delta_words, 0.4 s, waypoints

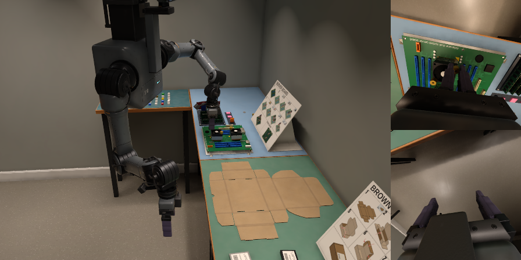R -101 798 881, 0 100 0, -4 0 -100, 94. L 82 808 1663, 0 100 0, -7 0 100, 15. Base. Camera 897, -1 45 90, 100 1 0

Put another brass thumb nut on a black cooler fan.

R right 0 L down 2 tipaway 0 close 6 B500500500
